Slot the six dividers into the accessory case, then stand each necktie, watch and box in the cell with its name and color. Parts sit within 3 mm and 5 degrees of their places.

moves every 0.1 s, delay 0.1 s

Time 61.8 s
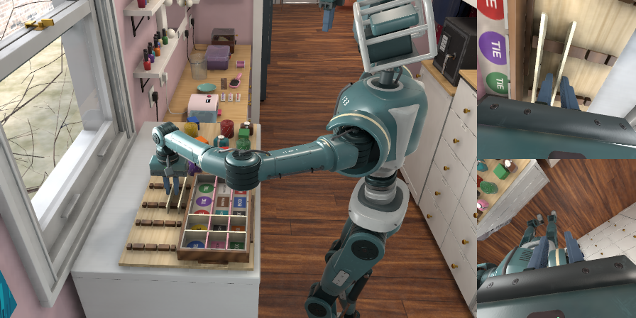C535 R579610606500600499547500588030e642591626 L448707498500600500400500505015e503646446

hold
hold
L500500500500500500485
hold
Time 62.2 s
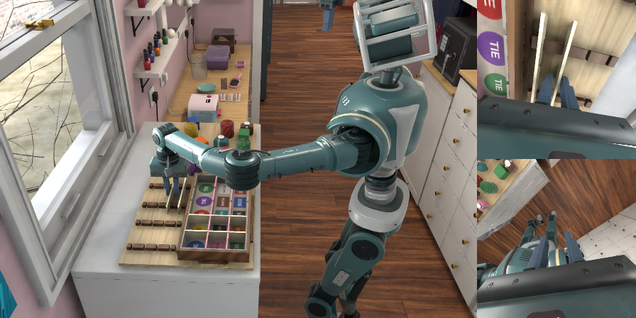C535 R579610606500600499547500588030e642591626 L448707498500600499400500505015e503647447

hold
hold
L501497500
L501486500
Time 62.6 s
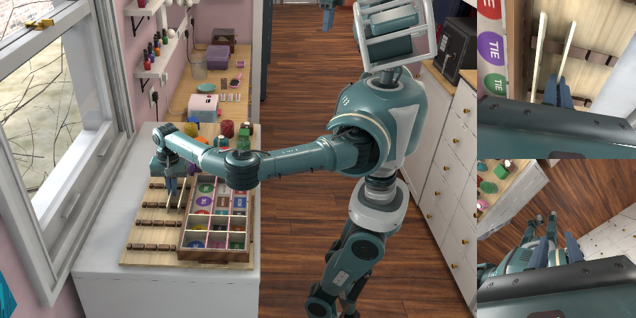C535 R579610606500600499547500588030e642591626 L448707498500600499400500505003e503647447

L501474500501499500500
L502468499501494500500
L505471498500489499500
L509480496499485499500
